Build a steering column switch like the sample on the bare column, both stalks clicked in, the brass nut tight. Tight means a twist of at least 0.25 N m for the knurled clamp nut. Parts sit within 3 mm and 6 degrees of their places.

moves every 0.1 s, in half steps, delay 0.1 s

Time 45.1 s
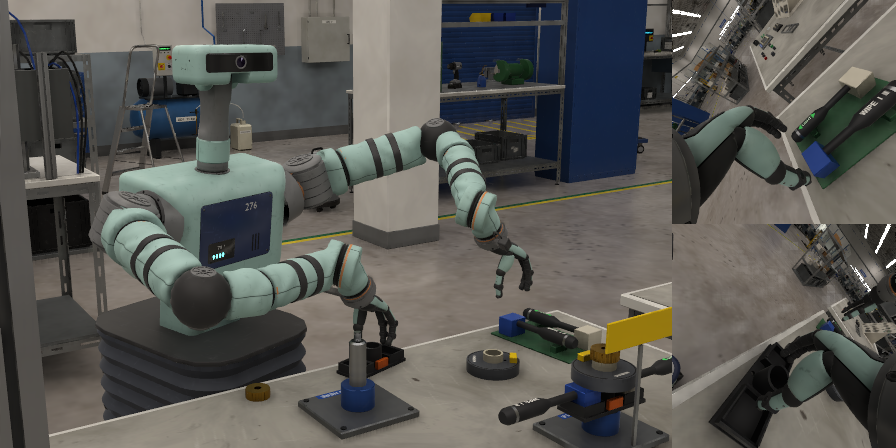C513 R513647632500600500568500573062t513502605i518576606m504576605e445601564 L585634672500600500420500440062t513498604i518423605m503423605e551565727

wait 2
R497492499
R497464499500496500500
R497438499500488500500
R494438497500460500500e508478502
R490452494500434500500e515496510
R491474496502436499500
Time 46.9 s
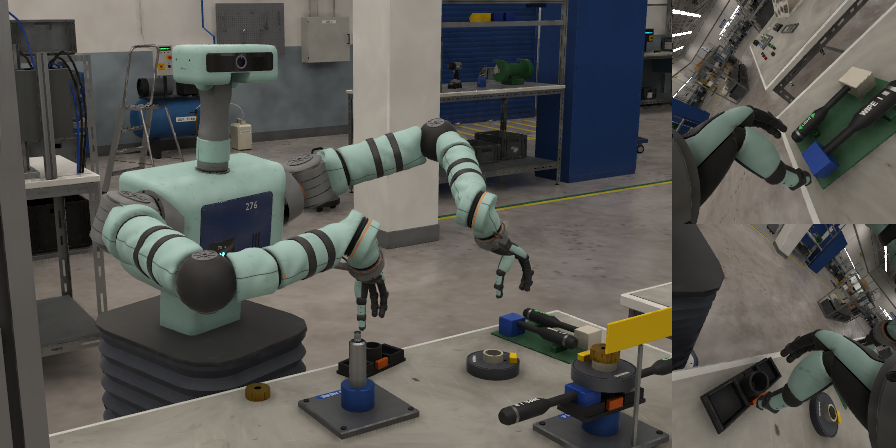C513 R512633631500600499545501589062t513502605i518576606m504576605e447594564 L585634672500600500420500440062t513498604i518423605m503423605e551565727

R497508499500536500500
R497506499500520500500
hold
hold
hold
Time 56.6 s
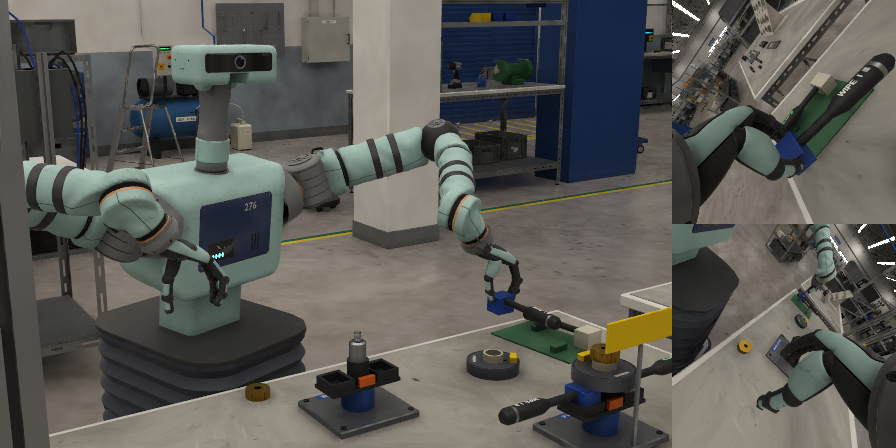C513 R441605572500600500585500552061t512502605i518576606m503576605e353557578 L576631660501600500411501455034t513483604i517437605m503436605e552565721

L427424428501538502500
L426428426500538500500
L423430426498540501500
L422432426498540501500
L421438425500540500500
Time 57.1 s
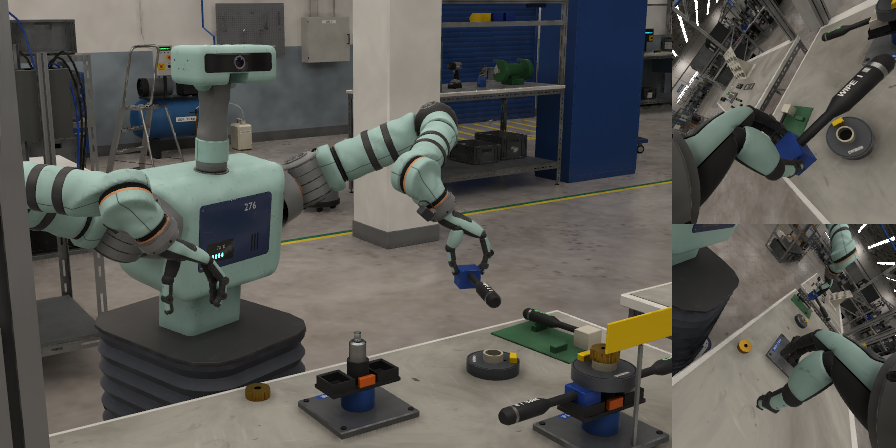C513 R441606572500600500585500552061t512502605i518576606m503576605e353557577 L555612639500600500400500491034t513483604i517437605m503436605e549554710

L421442422500540500500e485486442
L420444420498542501500
L419450421499542503500t501474492i500518496
L416456420498544501500
L414462417498544501500
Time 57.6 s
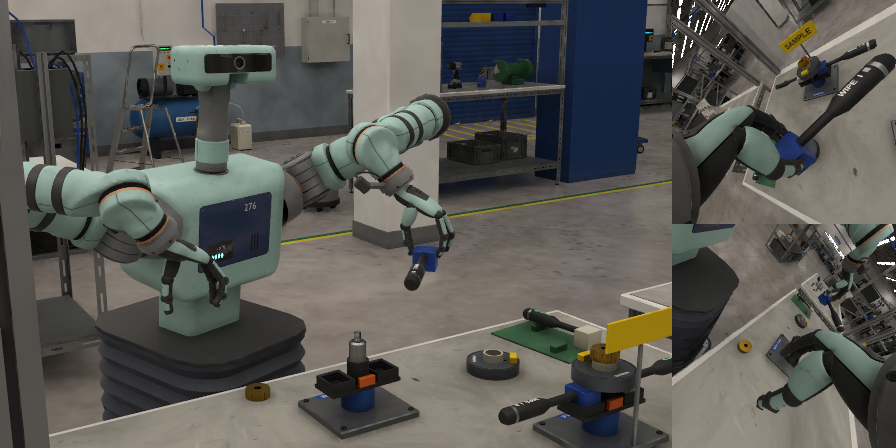C513 R441606572500600500585500552061t512502605i518576606m503576605e353557578 L533597616500600501405500530034t513483604i518437605m503436605e543549693

L413472415498546501500e474516427
L413482415498546501500e472528424
L416500416496544502500e472542422
L419520417496544502500
L425548425498540501500
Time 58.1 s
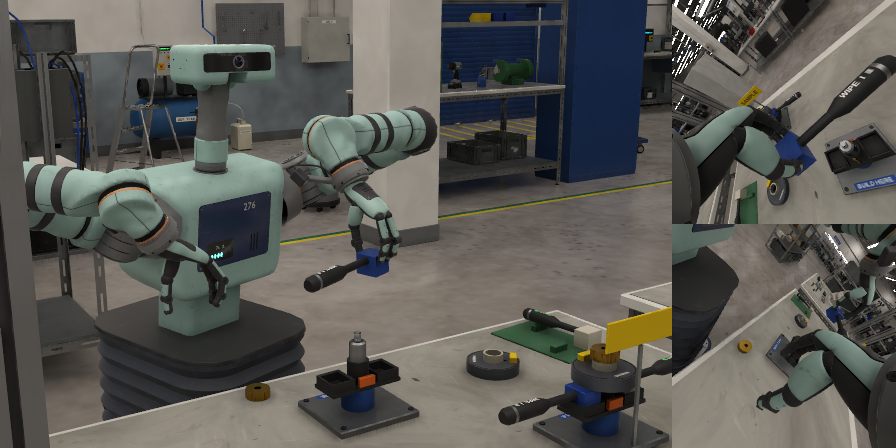C513 R441606572500600500585500552061t512502605i518576606m503576605e353556577 L506594590500600501429499571034t512483604i518437605m503436605e532556668

L436574437498536501500
L452596453496526502500
L469610471496516502500
L483604486497510499500
L495584496
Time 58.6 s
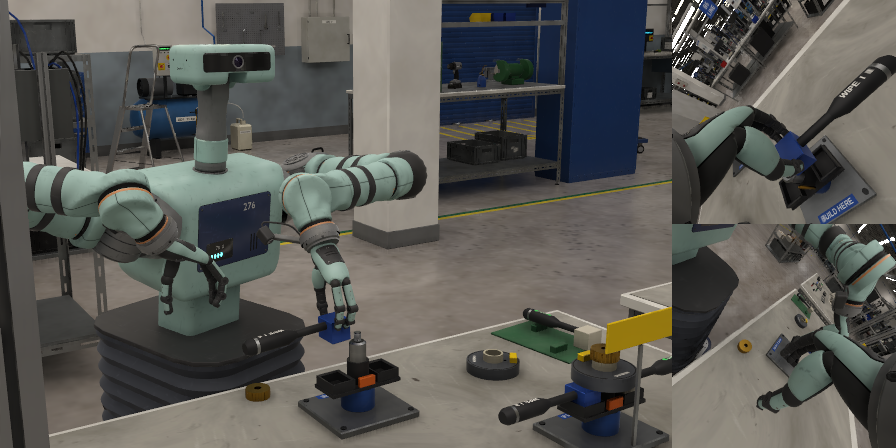C513 R441606572500600500585500552061t512502605i518576606m503576605e353556577 L495618578500600501446499584034t512483604i518437605m503436605e528571657

L498546501498502501500
L499512503
hold
hold
hold
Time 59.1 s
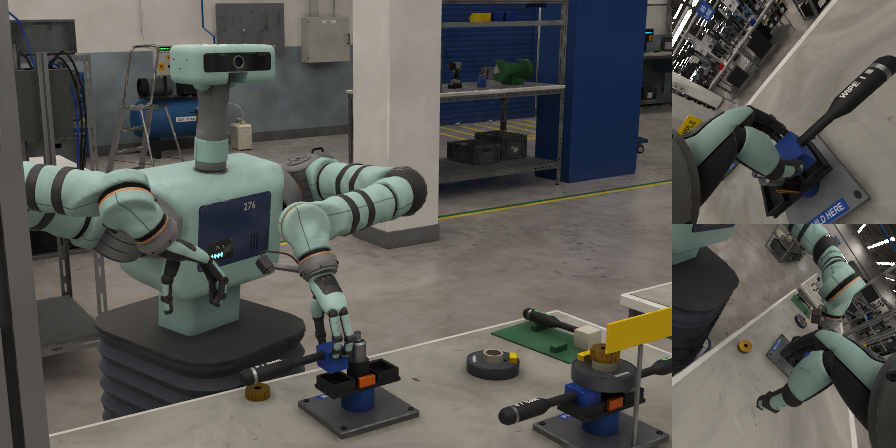C513 R441606572500600500585500552061t512502605i518576606m503576605e353556578 L494626577500600500447500585034t512483604i518437605m503436605e528579656

hold
L503498505
L504498507
hold
hold
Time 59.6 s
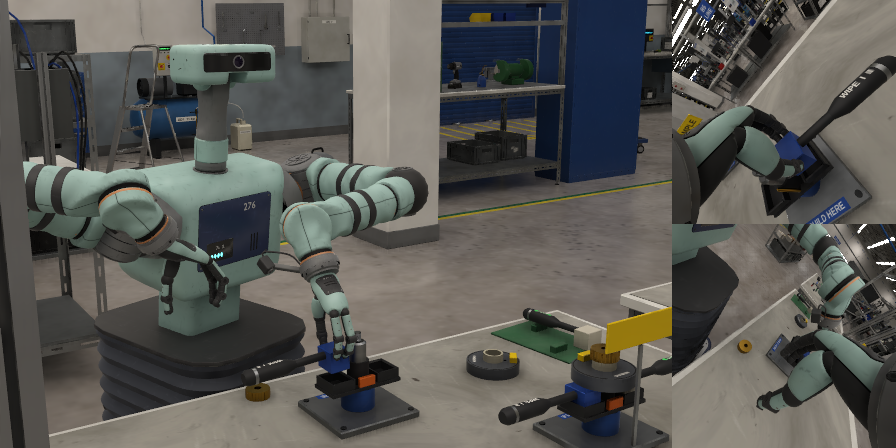C513 R441606572500600500585500552061t512502605i518576606m503576605e353556577 L495627577500600500447500585034t512483604i518437605m503436605e529579657

hold
L505502504496498505500
L508510507491496509500
L506512506
L502514504
L499514503t503474492
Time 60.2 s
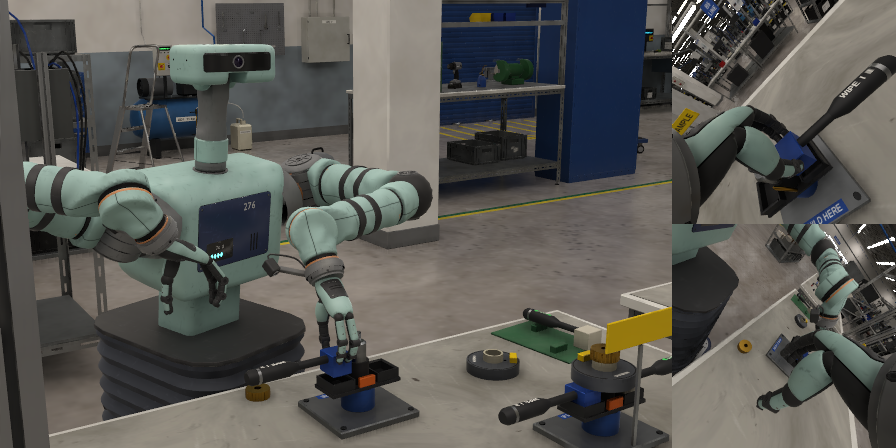C513 R441606572500600500585500552061t512502605i518576606m503576605e353556577 L496629578496600497446501584034t512483604i518437605m503436605e531582658

L499514503
L499516503
L499516503
L499516503
L500516504
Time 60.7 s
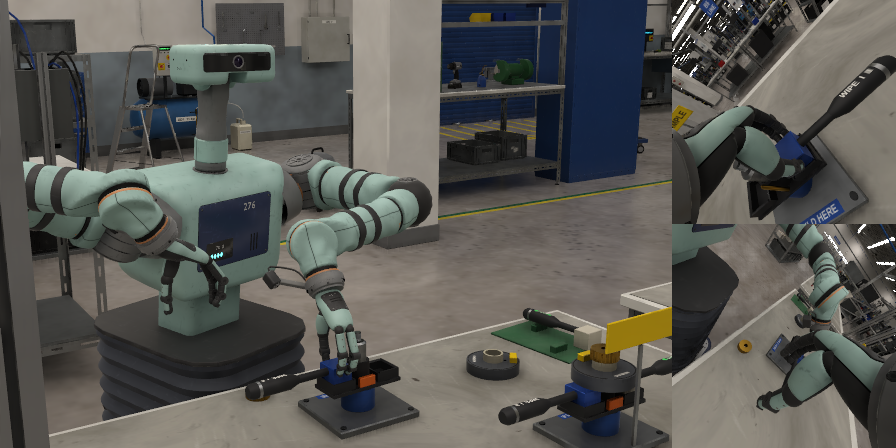C513 R441606572500600500585500552061t512502605i518576606m503576605e353556577 L496634578496600497446501584034t513483604i518437605m503436605e531585658

L502518504
L502524504
L502526504
L501528502
hold
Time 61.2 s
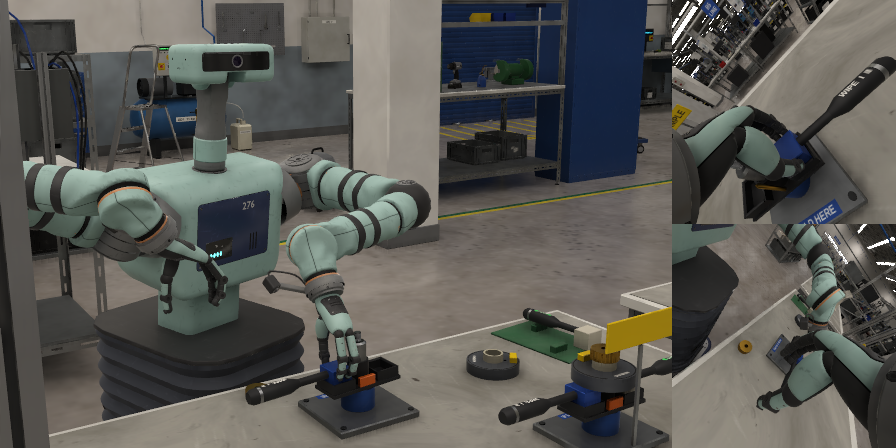C513 R441605573500600500585500552061t512502605i518576606m503576605e353556577 L496636578497600496446502584034t513483604i518437605m503436605e531587658

L502524504
L502516504
L502508504
L502500504
L500494504
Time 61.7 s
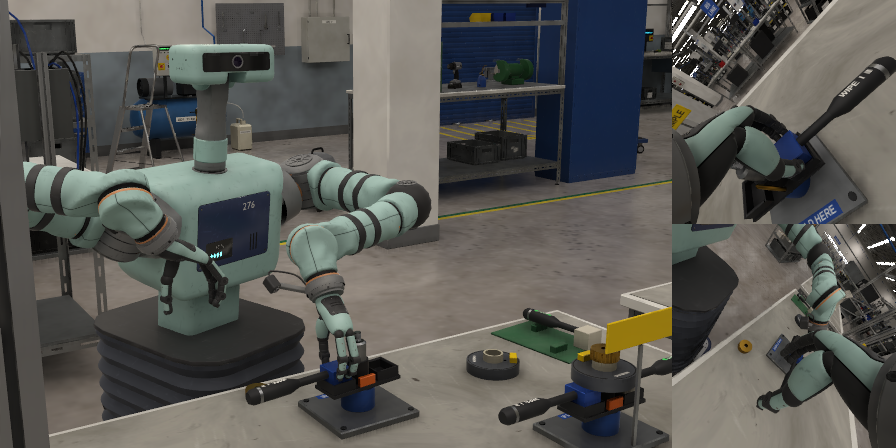C513 R441606572500600500585500552061t512502605i518576606m503576605e353557577 L496635577496600496446501584034t513483604i518437605m503437605e531587658

L500490504
L500488504
L500488504
hold
hold
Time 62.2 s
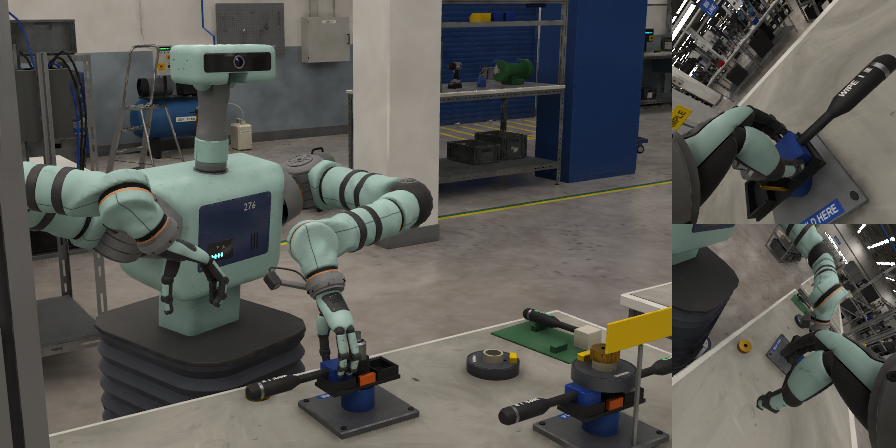C513 R441606572500600500585500552061t512502605i518576606m503576605e353556578 L496634578496600497446501584034t513484604i518437605m503437605e531585658

L499496503
hold
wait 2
L497496504
hold
hold
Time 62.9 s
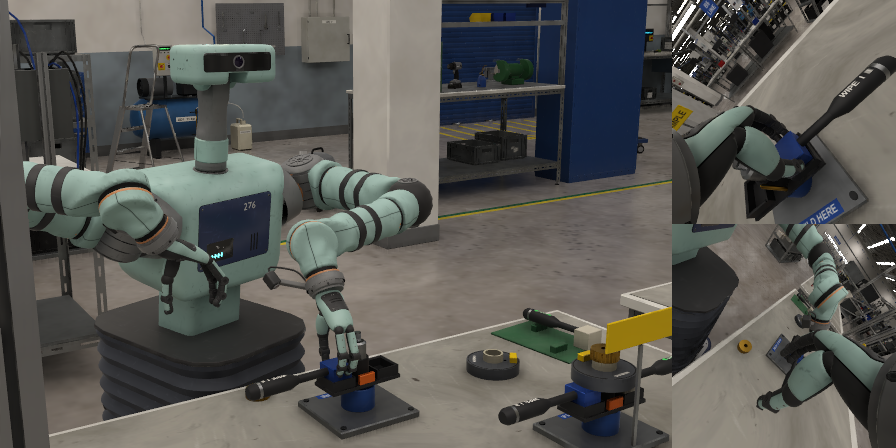C513 R441606572500600500585500552061t512502605i518576606m503576605e353556578 L496634578496600497446501584034t513484604i518437605m503437605e531585658

hold
L499500503500502500500t501486497i500509498m500505498
L498502505500506500500t501500500i500501500m500501500
L498502505t500501500i500499500m500499500
Lt500501500i500498500m500498500
Lt500501500i500498500m500498500
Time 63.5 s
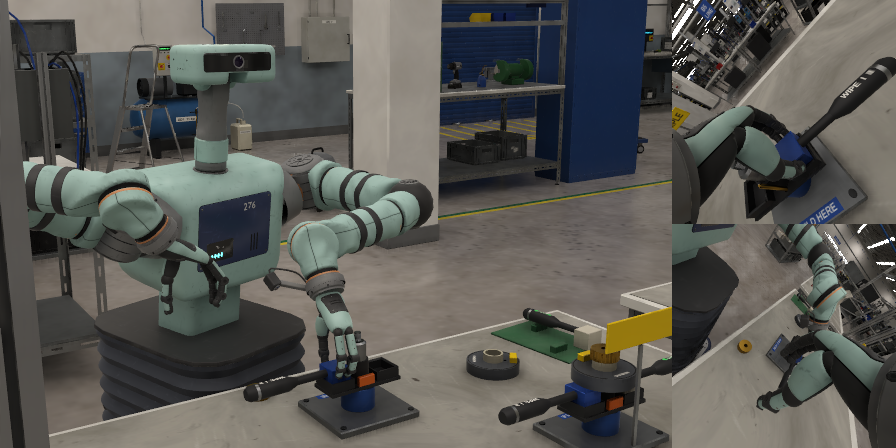C513 R441606572500600500585500552061t512502605i518576606m503576605e353556578 L495635578496600497448501586037t513486604i518436605m503436606e531586659

Lt500502500i500497500m500497500
Lt500508500i500492500m500492500
L500492504t500512500i500488500m500488500
L503464505i500492500m500491500
L512434509501496497500
